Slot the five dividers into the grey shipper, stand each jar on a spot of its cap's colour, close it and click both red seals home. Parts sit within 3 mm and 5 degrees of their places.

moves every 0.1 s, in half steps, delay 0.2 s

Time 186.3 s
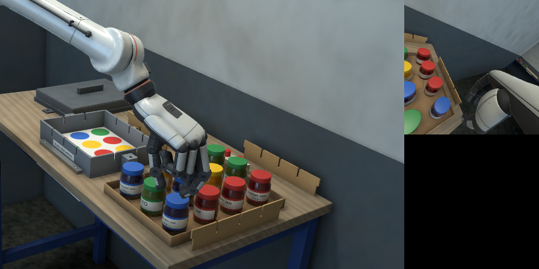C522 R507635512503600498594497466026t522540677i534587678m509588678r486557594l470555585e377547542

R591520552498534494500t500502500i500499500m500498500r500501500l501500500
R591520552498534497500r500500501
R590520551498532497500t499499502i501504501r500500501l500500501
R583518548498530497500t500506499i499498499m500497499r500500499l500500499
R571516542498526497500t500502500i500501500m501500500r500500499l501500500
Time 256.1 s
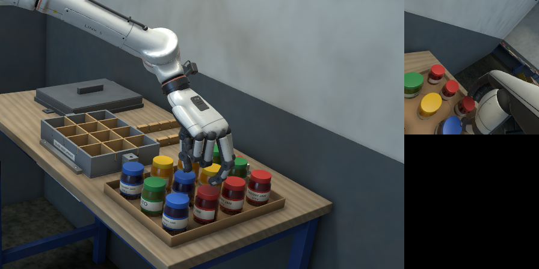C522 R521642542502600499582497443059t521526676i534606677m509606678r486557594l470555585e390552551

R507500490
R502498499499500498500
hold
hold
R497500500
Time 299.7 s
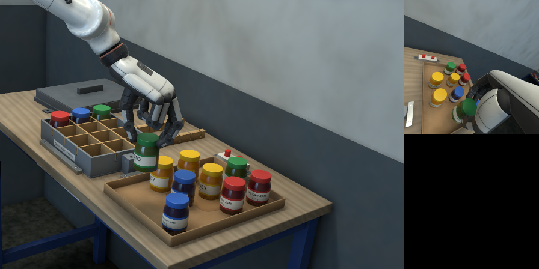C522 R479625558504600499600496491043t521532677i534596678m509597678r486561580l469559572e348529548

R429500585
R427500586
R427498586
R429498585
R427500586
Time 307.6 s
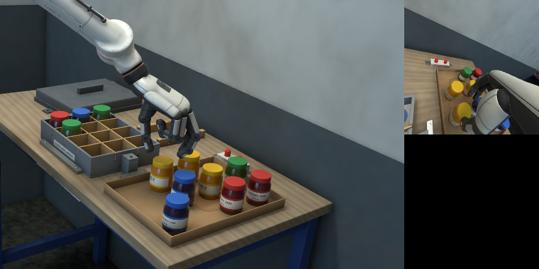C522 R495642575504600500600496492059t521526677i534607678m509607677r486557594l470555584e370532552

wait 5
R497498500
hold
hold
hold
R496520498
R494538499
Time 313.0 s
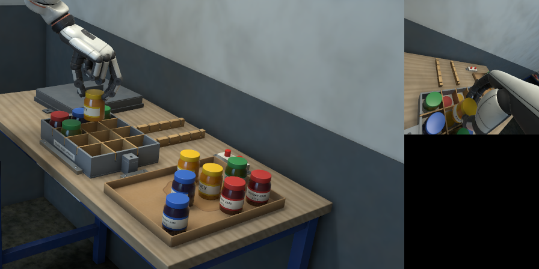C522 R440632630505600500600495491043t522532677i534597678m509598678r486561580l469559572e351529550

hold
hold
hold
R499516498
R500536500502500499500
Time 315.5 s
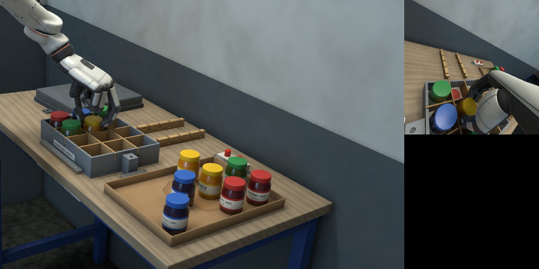C522 R441651630504600501600496492044t522532677i534597678m509598678r486561580l469559572e356530557

Rt499499500m500501500
Rt500498500i500501500m500502500
Rt500498500i500502500m500502500
Rt500496500i500504500m500504500
Rt500498500
Ri500504500r500499502l500499502
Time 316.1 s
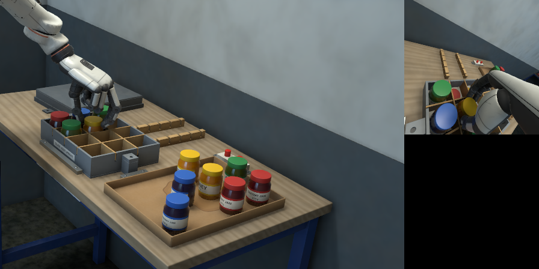C522 R441651630504600501600496492053t522528677i534602678m509603678r486561580l469559572e356530557

Rt500501500i500502500r500499505l501497508
Rr500498505l500499506
Rr500497509l500499503
Ri499500500r500498507l500500502
Rr500499507l501500502
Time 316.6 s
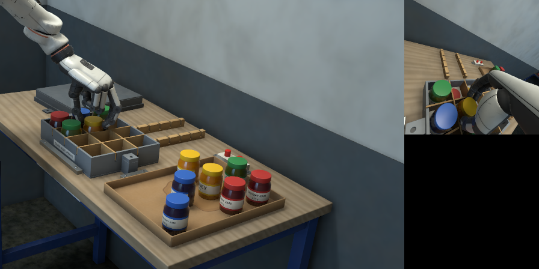C522 R441651630504600501600496492054t522528677i534604678m509604678r486558587l469557578e356530557

Rr500500503l501500502
R500496497r500500502l500500502
R500476497l500500502
R504454495t500498500i500502500m500503500l500500502
R523450481l501500502
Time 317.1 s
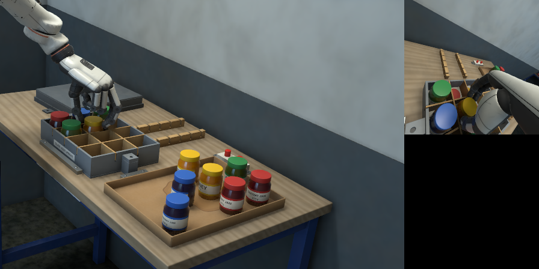C522 R441649630504600501600496492054t522528677i533604678m509604678r486557594l469557582e356530556

R547464463
R568482447l501499501
R579492439
R583500434500500500500l500499501
R583500434
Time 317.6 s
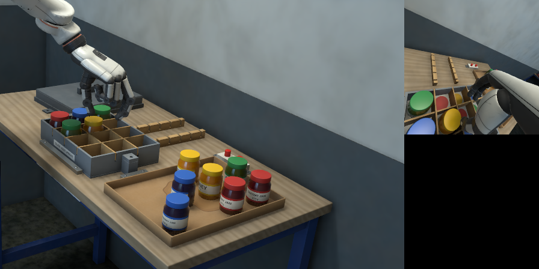C522 R457641618503600501600497492059t522527677i533606678m509607678r486557594l470556584e355530553

R583500434
R584500433
R583500434
R584500433
R583500434
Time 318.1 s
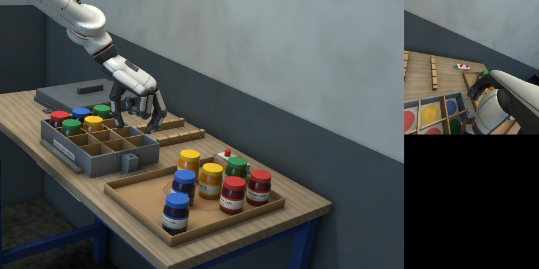C522 R477641603503600501600497492059t522527677i533606678m509607678r486557594l469555585e362530555

R583500434
R584500435
R584500435
R583500434
R583500434
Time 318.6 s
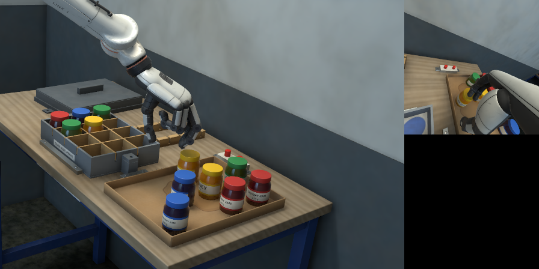C522 R500642585503600501600497492059t522527677i533606678m509607678r486557594l469555585e376534556

R583500434
R584500435
R586500434
R581500435
R576500439
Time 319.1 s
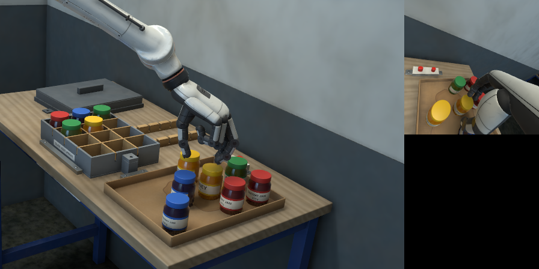C522 R525642566503600501600497492059t522527677i533606678m509607678r486557594l469555585e393540553

R566500448499500498500
R547500463
R531500477
R513498488
hold
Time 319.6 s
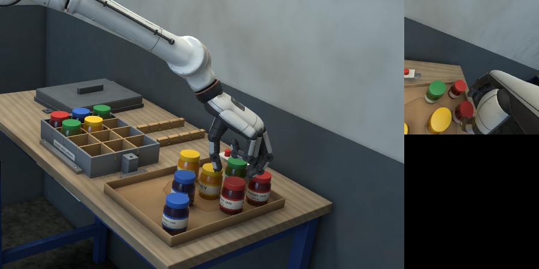C522 R539642555503600500600497492059t522527677i533606678m509607678r486557594l469555585e405548550

hold
hold
hold
R498498501
hold
R498498501
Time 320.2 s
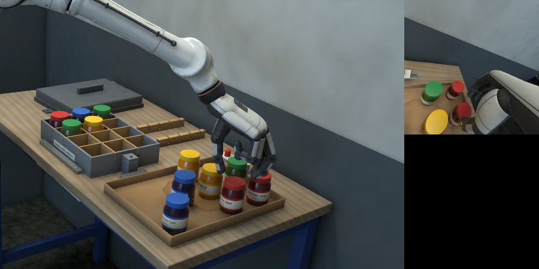C522 R540642555503600500600497492059t522527677i533606678m509607678r486557594l469555585e405549550

R497498502
hold
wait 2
R494516499499502498500
R492534499
R493540500
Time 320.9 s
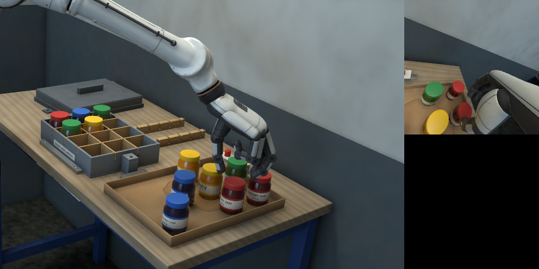C522 R539645555504600499600496491059t522527677i533606678m509607678r486557594l469555585e405549550

R497530500
R497516500
R497504500
hold
Rt500503500i500496500m500497500
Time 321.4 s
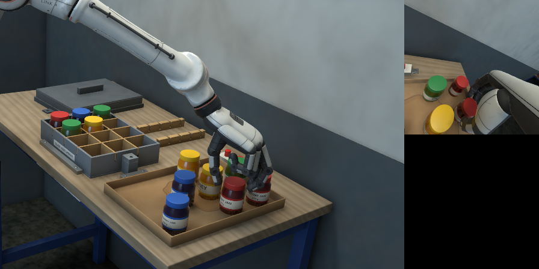C522 R539650555504600499600496491059t522527677i533606678m509607678r486557594l469555585e407550550

Rt500505500i500494500m500495500
Ri500494500m500495500
Rt500504500i500494500m500495500
Rt499504500i500494500m500495500
Rt499499500i500498500m500499500
Rt500506499i500497499m499498499r500500499l501500499
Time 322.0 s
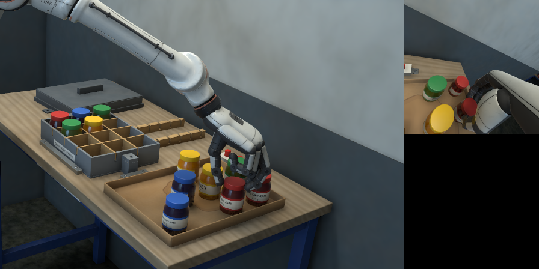C522 R539650555504600499600496491046t522532677i534598679m509600678r486557594l469555585e407550550

Rt501514497i499494498m499495498r500500496l501501496
Rt502520496i499491498m499492498
Rt502518496i499491498m500492498r500500496l501501496
Rt502519496i499490498m500491498r500500496l501501497
Rr500500496l501501497
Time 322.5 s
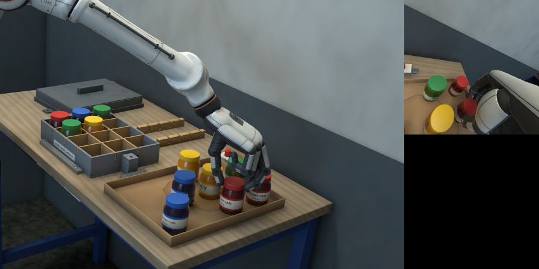C522 R539650556504600499600496491043t522533676i534597678m509599678r486557589l470557580e407550550

Rm500491497r500501496l500501497
R500494500r500501496l500500497
R499472498r499501496l500501497
R497444500
R496414501r499501497l500501497
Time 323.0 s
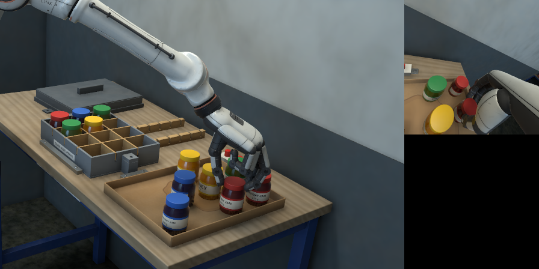C522 R539649555504600499600496491043t522533676i534597678m509599678r486558583l470558575e406550550

R492402506
R480408520r500502498
R461424539
R441456558
R427480574r500502499
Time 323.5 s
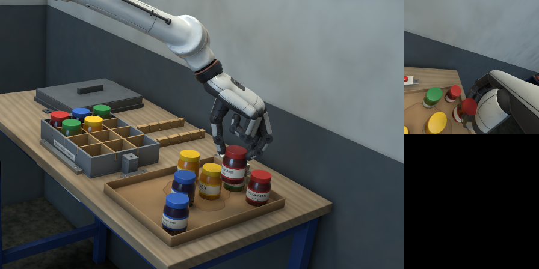C522 R533626561505600500599495491043t522533676i534597678m509599678r486560580l469559572e397543551

R423496577
R421496578
R421496578
R422498580
R422500580
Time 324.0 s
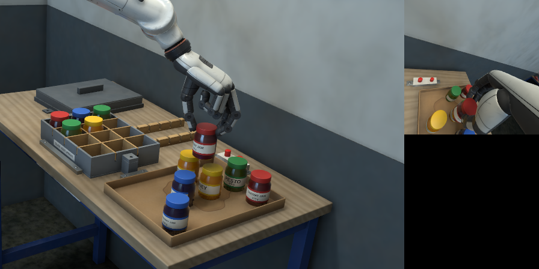C522 R515625580505600499599495491043t522533676i534597678m509599678r486561579l469559572e381535555

R421498578
R421498578
R423498577
R423498577
R421498578
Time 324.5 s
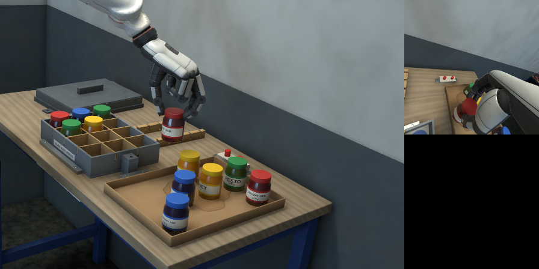C522 R492625603505600499599495491043t522533676i534597678m509599678r486561579l469559572e368532557

R419500579
R421498578
R424498576
R424498579
R424500579
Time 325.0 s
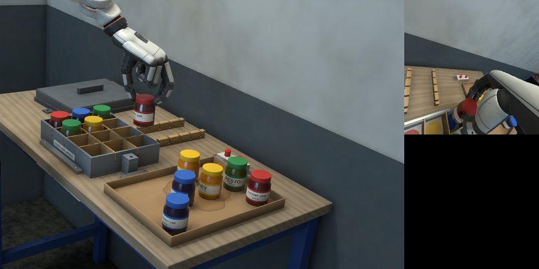C522 R471625624505600500599495491043t522533676i534597678m509599678r486561579l469559572e361531557

R424502576
R436516562
R453532547
R473538527
R490532510
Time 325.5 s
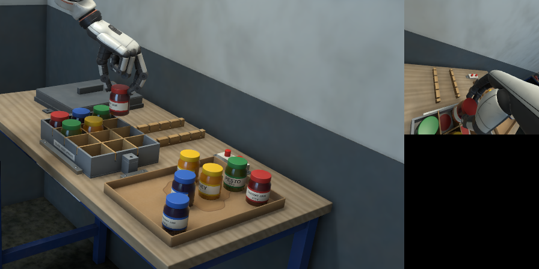C522 R454630641505600500599495491043t522533676i534597678m509599678r486561579l469559572e360531561

R497518500
R500506497
hold
hold
hold
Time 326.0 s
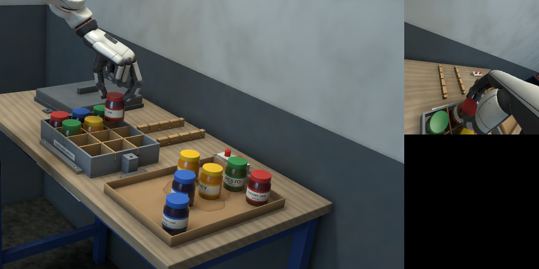C522 R454634642504600500600496491043t522533676i534597678m509599678r486561579l469559572e361531563

hold
hold
R499496496
hold
R499496496
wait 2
R499516498
R497536500502498499500
R496552498
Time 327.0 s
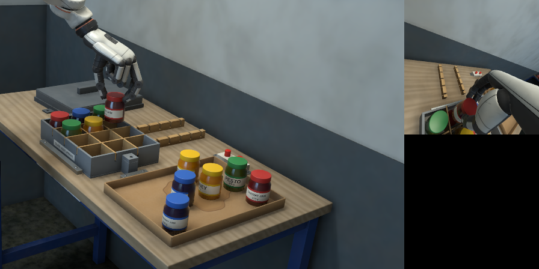C522 R454634642504600500600496491043t522533676i534597678m509599678r486561579l469559572e361531563

R498556497
R500548497
R500534497
R499512498
hold
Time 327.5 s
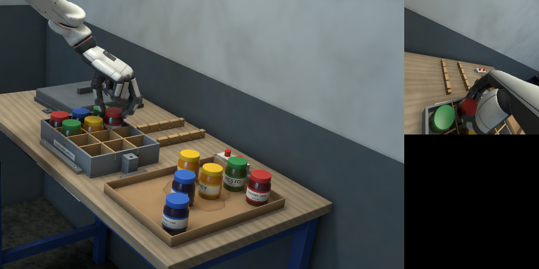C522 R454648642504600501600496492043t522533676i534597678m509599678r486561579l469559572e365533568

hold
hold
R499500498
R499502498
R499504498
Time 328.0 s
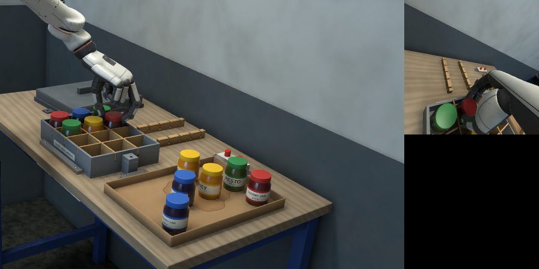C522 R454650642504600501600496492043t522533676i534597678m509599678r486561579l469559572e365533568

R500504497t502514497i499492498m500494498
Rt501505499i499497499m500498499
Rt500499500i500501500m500501500
Rt500499500i500501500m500501500
Rt500498500i500501500m500501500
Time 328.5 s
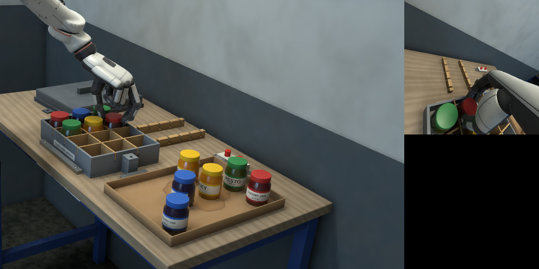C522 R454651642504600501600496492046t522532676i534598678m509600678r486561579l469559572e365533569

Rt500498500i500502500m500502500
Rt500496500i500504500m500504500
Rt500497500m500503500
R499498498t500499500i500504500m500501500r500498503l500499502
Ri500502500r500498505l500498504
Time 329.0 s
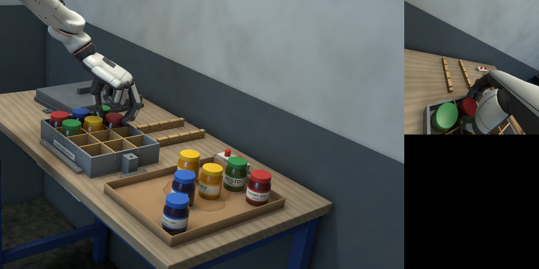C522 R454651642504600501600496492054t522528676i534603678m509604678r486561579l469559572e365533569

Rr500496506l501497508
Rr500498508l500499506
Rr500500506l501500503
Rt499500500r500500506l501500502
Rr500500503l501500502
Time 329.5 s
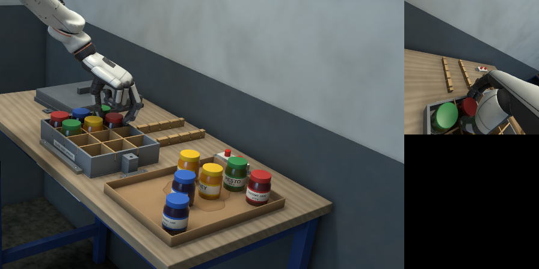C522 R454651642504600501600496492055t522528676i534604678m509604678r486558590l469556580e365533569

R500494497r500500503l500500502
R500474497l500500503
R502454493t500498500i500502500m500503500
R515452474
R530462450
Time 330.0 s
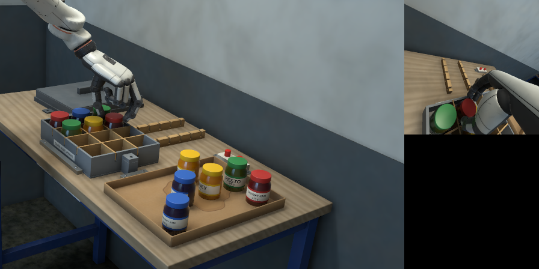C522 R454646641505600501600496492056t521528676i534605678m509605678r486558594l469556584e364532567

R544480428
R553494414
R557500408
R558498410
R558500410
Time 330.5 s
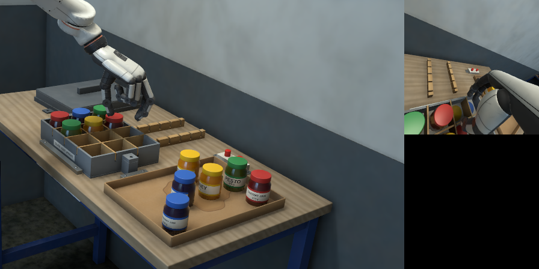C522 R468641620504600501600496493059t521527676i534606678m509607678r486558594l469556584e362531559

R556500411
R557500408499502498500
R555500410
R558500410
R556500411
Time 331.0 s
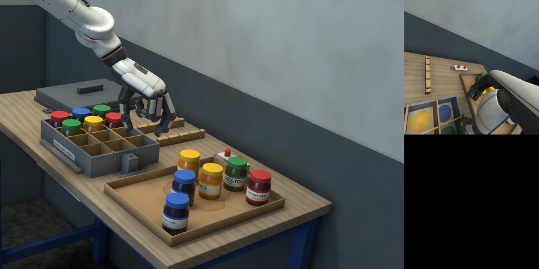C522 R482642599503600501600497492059t521527676i534606678m509607678r486558594l469556584e364531555

R556500411
R558498410
R556500411
R556500411
R551500418
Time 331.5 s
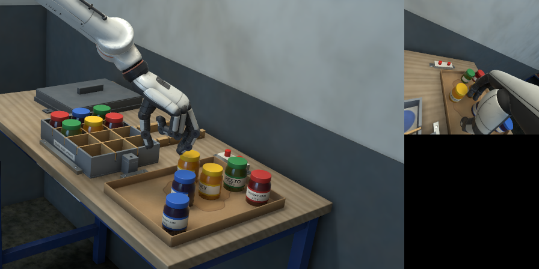C522 R498642575504600501600497492059t521527676i534606678m509607678r486558594l469556584e372532553

R545498427
R532498446
R521498465497500500500
R510498483
hold
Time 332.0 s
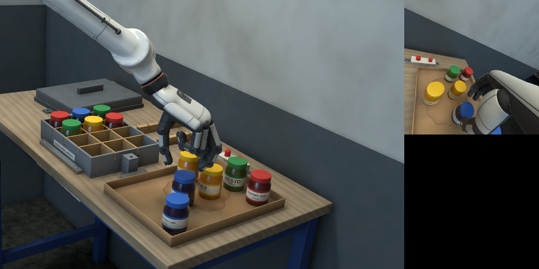C522 R509642558503600500600497492059t521527676i534606678m509607678r486558594l469556584e380535550

hold
hold
hold
hold
hold
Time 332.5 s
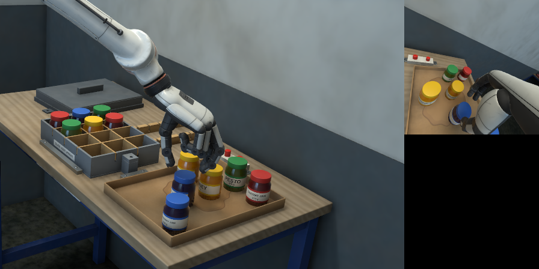C522 R509642557504600499600496492059t521527676i534606678m509607678r486558594l469556584e381535550

hold
R498498501
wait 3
R497518500
R494538499502502499500
R494542499
R497530500
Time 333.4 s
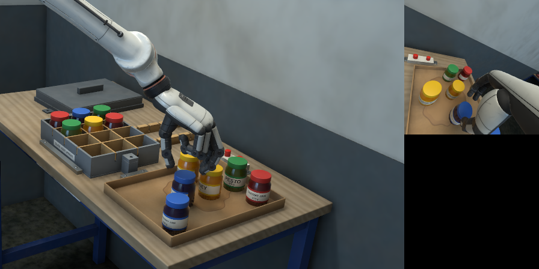C522 R509648557504600500600496491059t521527676i534606678m509607678r486558594l469556584e382535550

R499516498
hold
hold
Rt500503500i500496500m500497500
Rt500505500i500494500m500495500
Rt500505500i500494500m500495500
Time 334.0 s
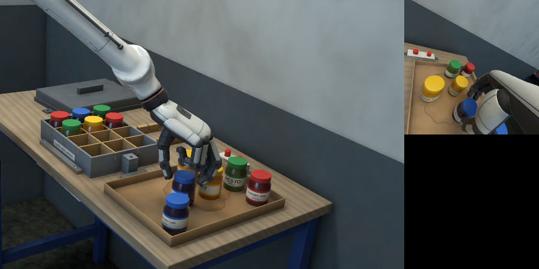C522 R509651557504600500600496491057t521527676i534605678m509606678r486558594l469556584e384536550

Rt500504500i500494500m500495500
Rt500499500i500494500m500495500
Ri500494500m500495500
Rt500503499i499497499m500499499
Rt501513498i499496499m500498499r499500497l501500498
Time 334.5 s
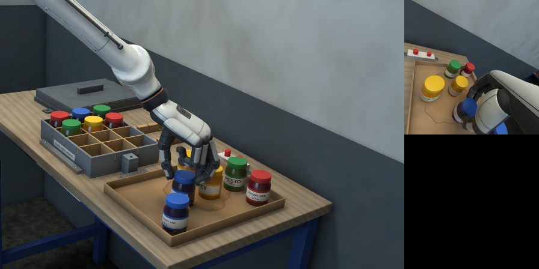C522 R509651557504600500600496491047t521529677i534597679m509598678r486558594l469556584e384536550

Rt502520497i499493498m500495498r500500496l501501496
Rt502520497i499491498m499493498r500500496
Rt502519496i499489497m499491497r500500496l501501496
Rr500500496l501501497
Rr500501496l500501497
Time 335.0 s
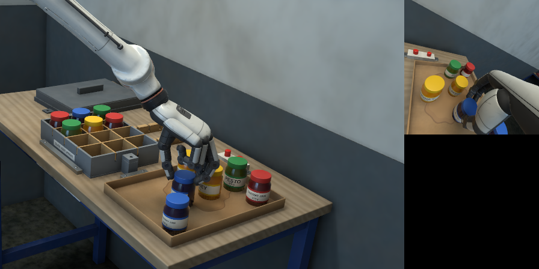C522 R509651557504600500600496491044t521533676i534597678m509598677r486558589l470557580e384536550

Rm500492498r500501496l500501497
hold
R498494501r499501496l500501497
R498472501
R497444500t501519496r500501497l500501497
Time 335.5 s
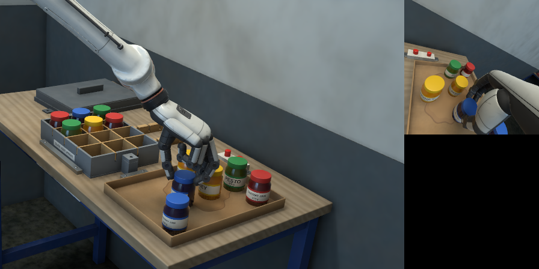C522 R509651557504600500600496491043t521533676i534596678m509598678r486558584l470559575e384536550

R497416500
R492404503r500502498
R476410515
R455426530
R430454547
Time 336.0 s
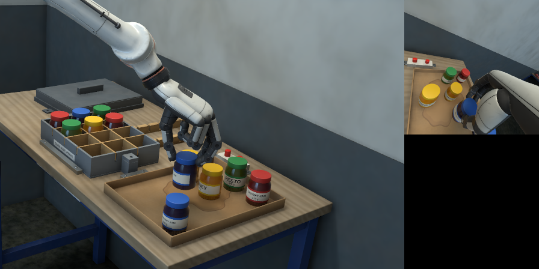C522 R508633558505600500599495491043t521533676i534596678m509598678r486560580l469560572e374533550

R414480556
R408496561
R411498561
R411498561
R409498562
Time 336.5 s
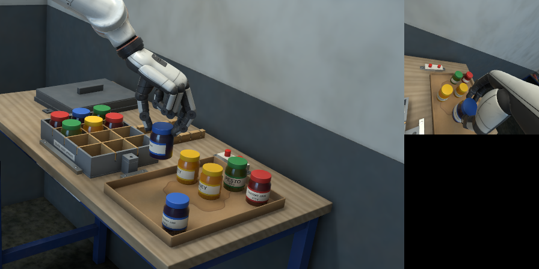C522 R487625572505600500599495491043t521533676i535596678m509598678r486561579l469560572e353529549

R409498562
R409500562
R408500563
R409500562501498504500
R409500562
